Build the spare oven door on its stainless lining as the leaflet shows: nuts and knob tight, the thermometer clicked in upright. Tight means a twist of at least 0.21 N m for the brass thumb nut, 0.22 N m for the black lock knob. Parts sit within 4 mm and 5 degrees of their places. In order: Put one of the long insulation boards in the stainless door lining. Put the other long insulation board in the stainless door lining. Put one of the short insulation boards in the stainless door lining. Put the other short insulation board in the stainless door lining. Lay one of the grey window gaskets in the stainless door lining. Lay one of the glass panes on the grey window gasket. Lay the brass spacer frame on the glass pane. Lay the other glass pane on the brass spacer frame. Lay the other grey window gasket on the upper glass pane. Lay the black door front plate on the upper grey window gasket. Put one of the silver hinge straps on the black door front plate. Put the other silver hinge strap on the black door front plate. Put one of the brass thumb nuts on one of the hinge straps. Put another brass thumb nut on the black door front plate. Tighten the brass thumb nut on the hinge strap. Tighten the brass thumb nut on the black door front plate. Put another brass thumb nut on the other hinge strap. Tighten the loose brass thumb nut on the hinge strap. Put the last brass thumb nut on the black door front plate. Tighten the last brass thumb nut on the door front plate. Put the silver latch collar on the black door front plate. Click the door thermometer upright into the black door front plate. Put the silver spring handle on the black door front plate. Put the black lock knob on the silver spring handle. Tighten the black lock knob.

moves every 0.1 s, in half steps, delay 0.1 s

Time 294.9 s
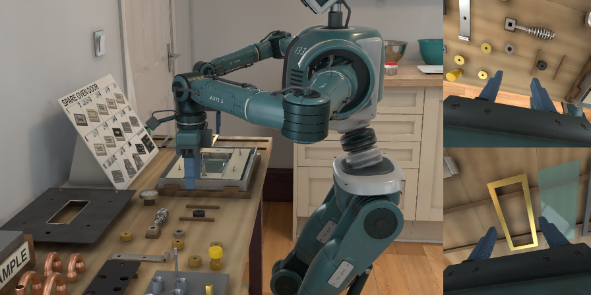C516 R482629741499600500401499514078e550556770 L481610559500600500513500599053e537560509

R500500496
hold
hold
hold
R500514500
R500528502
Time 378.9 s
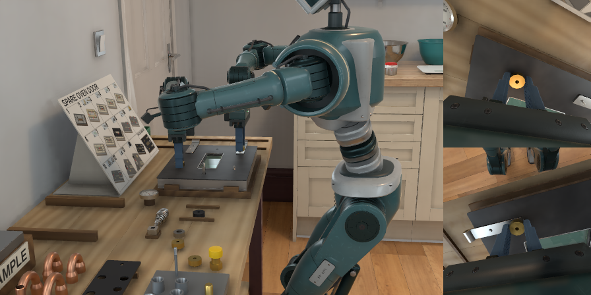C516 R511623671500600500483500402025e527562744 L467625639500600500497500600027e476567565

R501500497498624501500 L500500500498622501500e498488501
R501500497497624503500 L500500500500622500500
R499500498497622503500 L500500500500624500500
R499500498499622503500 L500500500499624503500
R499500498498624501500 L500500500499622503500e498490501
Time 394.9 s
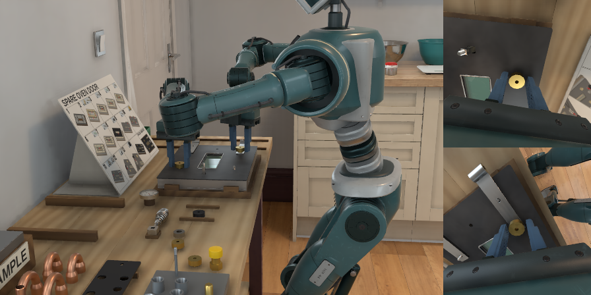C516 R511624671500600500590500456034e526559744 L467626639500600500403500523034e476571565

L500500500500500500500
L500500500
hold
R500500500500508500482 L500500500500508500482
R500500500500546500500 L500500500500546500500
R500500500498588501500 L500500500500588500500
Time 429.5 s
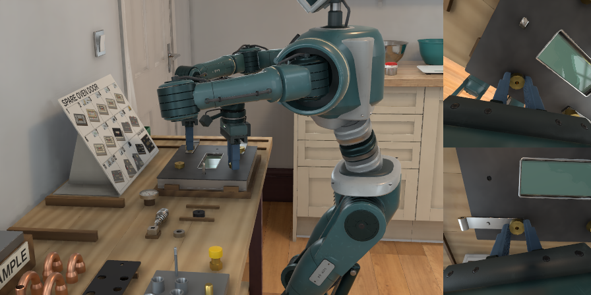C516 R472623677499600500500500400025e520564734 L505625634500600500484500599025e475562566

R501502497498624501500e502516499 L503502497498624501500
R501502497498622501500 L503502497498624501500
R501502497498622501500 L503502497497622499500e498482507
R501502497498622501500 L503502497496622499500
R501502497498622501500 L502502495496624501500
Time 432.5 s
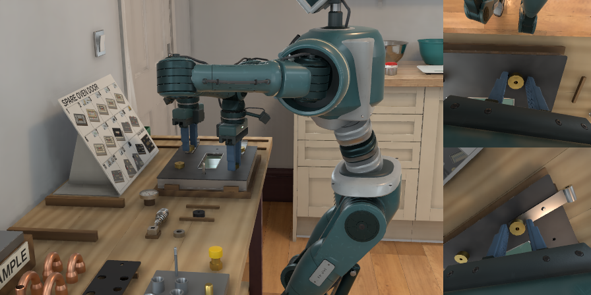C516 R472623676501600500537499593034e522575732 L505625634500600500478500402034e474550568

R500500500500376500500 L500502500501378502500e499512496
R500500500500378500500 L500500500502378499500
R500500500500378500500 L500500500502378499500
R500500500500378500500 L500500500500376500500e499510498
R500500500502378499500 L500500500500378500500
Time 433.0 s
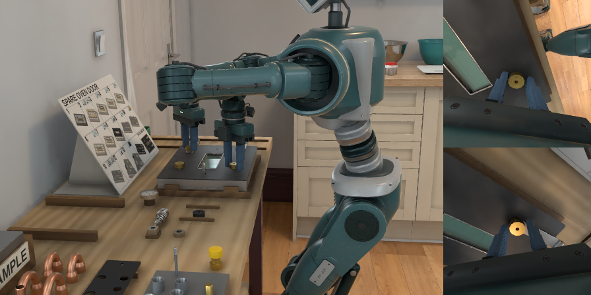C516 R472623676500600500442500582034e521571733 L505625634500600500570500428034e474554567

R500500500500378500500 L501500502502378499500
R499500498500378500500 L500500500502378499500e502510499
R500500500500378500500 L500500500500378500500
R500500500500378500500 L500500500500378500500
R500500500500378500500 L500500500502376499500
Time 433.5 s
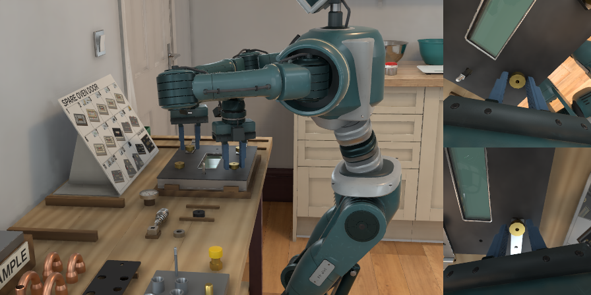C516 R472623676500600500403500475034e521568734 L505625634500600500592500540034e474556567

R500500500502378499500 L500500500502376499500
R500500500502378499500 L500500500500378500500e500508500
R500500500500378500500 L500500500500378500500
R500500500500378500500 L500500500501378502500
R500500500500378500500 L500500500503378501500
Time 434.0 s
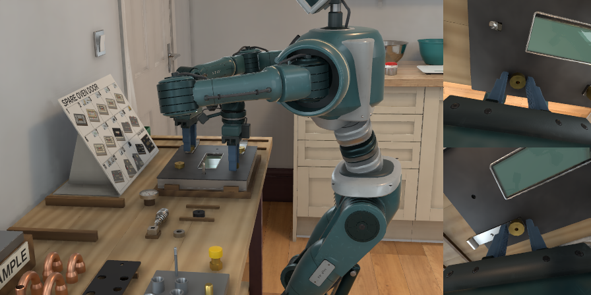C516 R472624677499600500478500402034e521566734 L505625634500600500506500600034e474560566

R500500500502376499500 L500500500502378499500
R500500500502384499500 L500500500502386499500e503514497
R500500500500426500500 L500500500500426500500
R500500500500472500500
L500500500500496500500
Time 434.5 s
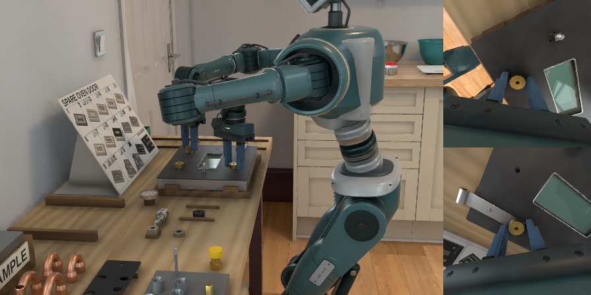C516 R472623676500600500560500420034e520564734 L505625634500600500428500570034e475564565

L500500500
R500500500500508500482 L500500500500508500482
R500500500500548500500 L500500500500548500500
R500500500500594500500 L500500500500594500500e499484503
R502500499498618501500 L502500499498618501500
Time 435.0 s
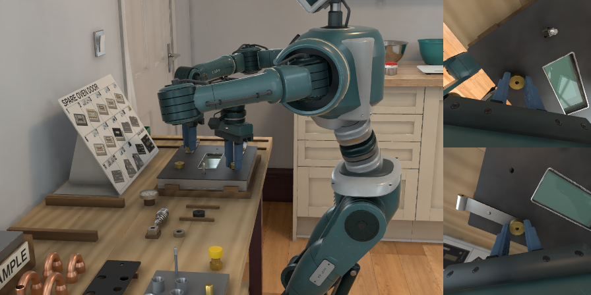C516 R472624677500600500542500409026e520564734 L505625634500600500444500583026e475564565

R502500499498622501500 L502500499498622501500
R501500497498622501500 L501500497498622501500
R501500497500622500500 L501502497497622499500e499484503
R501500497498622501500e501516497 L501502497498622501500
R501500497498622501500 L501502497498624501500
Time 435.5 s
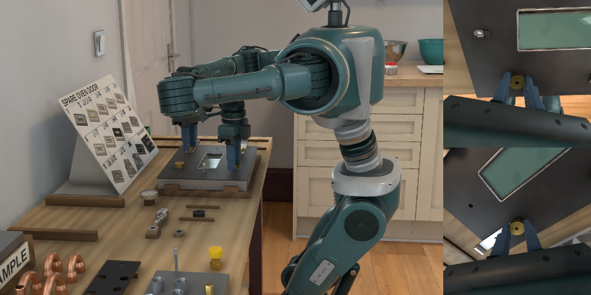C516 R472624677500600501439500421025e521565734 L505625634500600501548499588025e475560566

R501500497498622501500 L501502497496624501500
R501500497498624501500 L501502496496622501500e496480508
R501500497498624501500 L501502496496622501500
R499500498499622503500 L501502496496622501500
R499500498499622503500 L501502496496622501500
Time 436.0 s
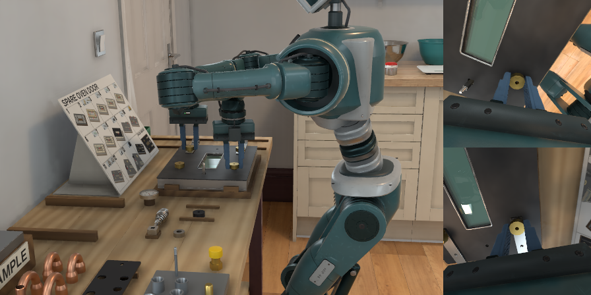C516 R472624677501600501402500519025e521569734 L505625634501600501600499497025e474556567

R499500498499622503500 L501502496499622503500e499484503
R499500498499622503500 L501502496498624501500
R499500498499622503500 L499502496498624501500
R499500498501622502500 L499502496498622501500
R499500498500622500500 L499502496499622503500e500484506
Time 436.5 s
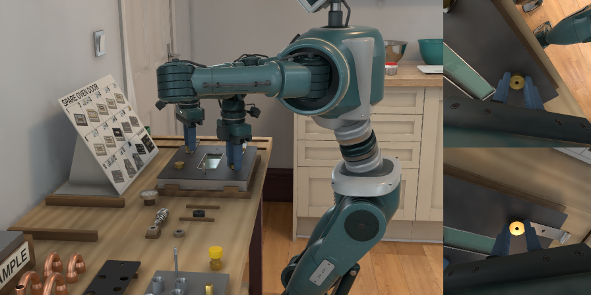C516 R473624677500600500472500596025e521572733 L505625634501600501542500409025e474553568

R499500498500624500500 L499502496499622503500
R499500498500624500500 L499502496498622501500
R497500499500622500500 L499502496498622501500
R498500501498622501500 L499502496496622501500e498486507
R498500501499622503500 L499502498497622503500
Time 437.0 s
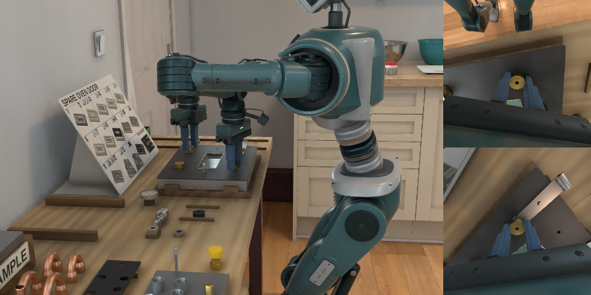C516 R473624676501600500573499568025e522576732 L505625634501600501438501421025e474550568

R498500501501622502500 L499502498499622503500
R498500501500624500500 L499502498498624501500e499486504
R500500500500608500515 L499502498498608501515
R500500500500526500509 L499502498498524501509
R500500500500436500500 L499502498498436501500
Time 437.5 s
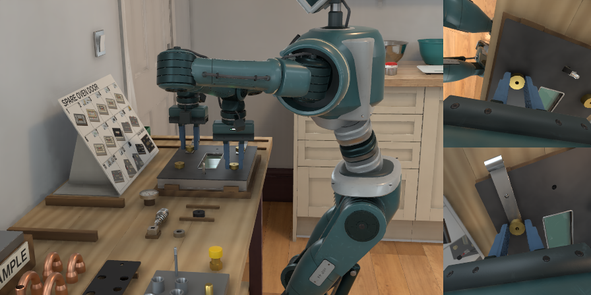C516 R472624676500600500597499476034e523581731 L505625634500600500400500509029e474546570

R500500500500386500500 L500500500501388502500e499506503
R500500500500376500500e498484505 L500500500501378502500
R500500500500378500500 L500500500502376499500
R500502500500378500500 L500500500502376499500
R500500500500378500500 L500500500500378500500e499508496
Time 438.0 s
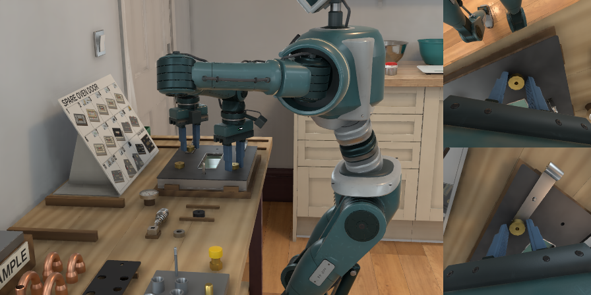C516 R472624676500600500580500560034e522577732 L505626634500600500430500428034e474549569

R500500500500376500500 L501500502500378500500
R500500500500378500500 L501500502501378502500
R500500500500378500500 L500500500501378502500
R502500499502378499500 L500500500502378499500e501508497
R500500500502378499500 L500500500502378499500
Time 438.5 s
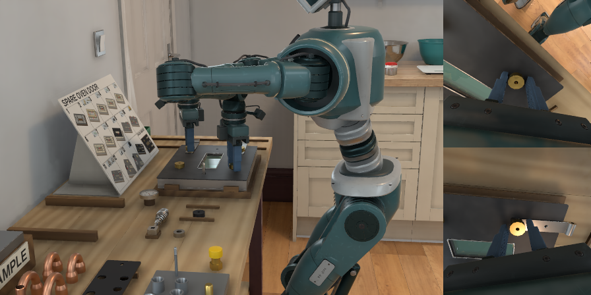C516 R472624676500600500483500599034e521573733 L505626634500600500533500405034e474552568

R500498500500378500500e499492503 L500500500502378499500
R500502500500378500500 L500500500500378500500
R500500500500378500500 L500500500500378500500
R498498501500378500500 L500500500500378500500e499508498
R500500500500378500500 L499500498502378499500
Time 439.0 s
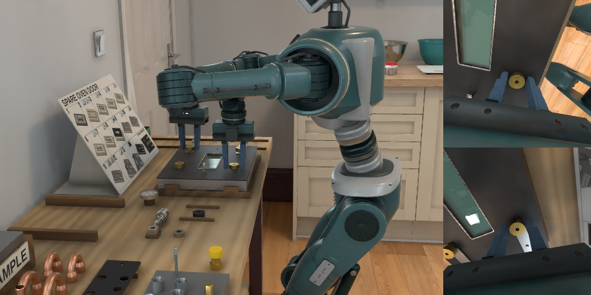C516 R472624676500600501402499519034e521570734 L505626634500600500600500497034e474556567

R500500500500378500500 L500500500502378499500
R500500500502378499500 L500500500500378500500
R500500500502378499500 L500500500500378500500
R500500500499378498500 L500500500502378499500e503512497
R500500500499378498500 L500500500503378501500
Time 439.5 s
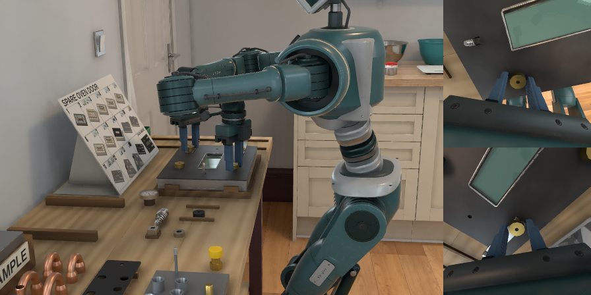C516 R472624676499600500430500428034e521567734 L505626634500600500557500582034e474560566

R500500500500376500500 L501500502501376502500
R500500500500376500500 L500500500500376500500e501516497
R500500500500378500500 L500500500502378499500
R500500500502386499500 L500500500502386499500
R500500500502426499500 L500500500502426499500e503506501
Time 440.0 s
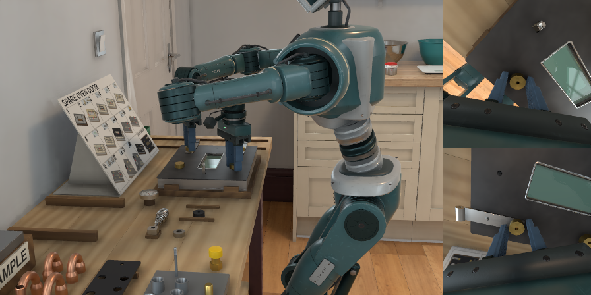C516 R472624676500600499542499409034e521564734 L505626634500600500444500583034e475563565

R500500500500472500500 L498500501
L500500500500496500500
hold
hold
R500500500500546500482 L500500500500548500482
R500500500500592500500 L500500500498594501500
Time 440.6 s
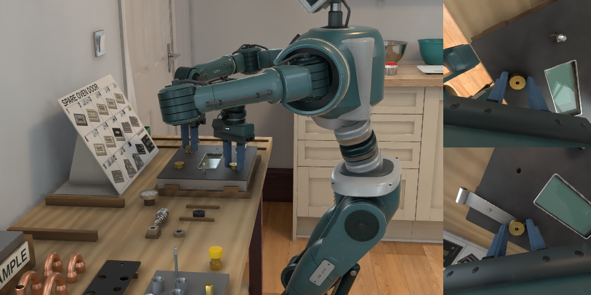C516 R472624676500600499561499421034e520564734 L505626634500600500427500568034e475564565

R500500500500614500500 L500500500498614501500
R501500497500614500500 L502500499498614501500e497484503
R501500497500616500500 L502500499500616500500
R501500497500616500500 L501500497497616499500
R501500497498616501500 L501500497497616499500e498480505
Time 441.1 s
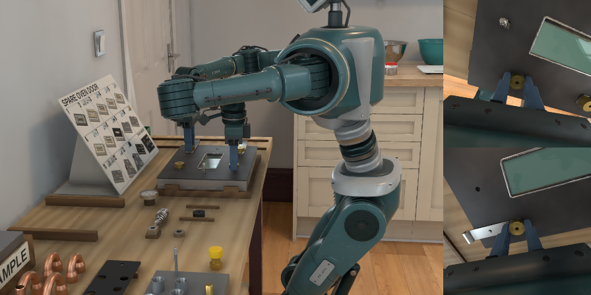C516 R472624677500600500473500404027e520565734 L505626634500600500512500599026e475561566

R501500497498616501500 L501500497498616501500
R501500497498616501500 L501500497498616501500
R501500497500616500500 L501500497498616501500
R501500497500616500500 L501500497498616501500e498484507
R499500498499616503500 L501500497496616501500
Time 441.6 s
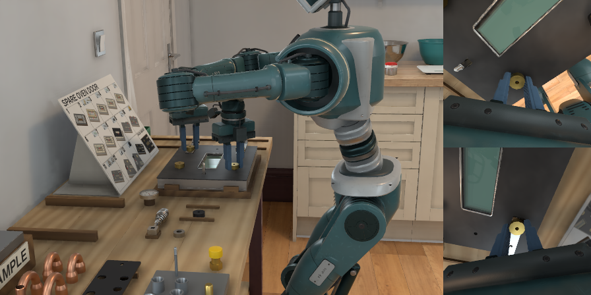C516 R472624677500600501403500475027e521567734 L505626634501600501592499540025e474558566

R499500498499616503500 L501500496497616503500
R499500498499614503500e504520499 L501500496498614501500
R499500498500600500500 L501500496498602501500
R499500498500586500500 L501500496498588501500
R499500498500580500500 L501500496498578501500e499486504
